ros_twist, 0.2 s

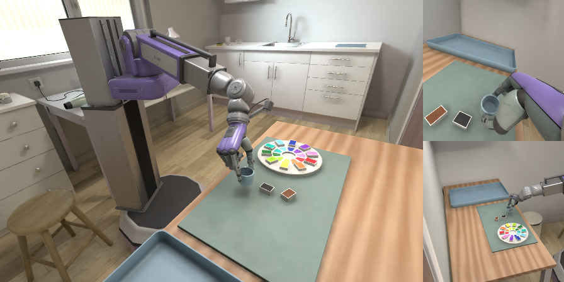R 548 -474 875, 35 -19 -92, -49 -87 0, 18, tips 15 19 122, 15 71 123, 7 32 72, -8 28 66, -17 30 58. Base. Camera 587 -959 1245, -22 85 -48, 97 22 -6

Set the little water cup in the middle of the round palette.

twist: {linear: {x: 0.027, y: 0.040, z: 0.026}, angular: {x: 0.00, y: 0.00, z: 0.00}}
gripper: {position: 0.003}
thumb: {thumb_x: 0.000, thumb_y: 0.000, thumb_z: 0.000}
index: {index_x: 0.000, index_y: 0.000, index_z: 0.000}
middle: {middle_x: 0.001, middle_y: 0.002, middle_z: -0.007}
ring: {ring_x: 0.001, ring_y: 0.001, ring_z: -0.008}
little: {little_x: -0.002, little_y: 0.002, little_z: -0.005}
cmd_vel: {linear: {x: 0.000, y: 0.000}, angular: {z: 0.00}}
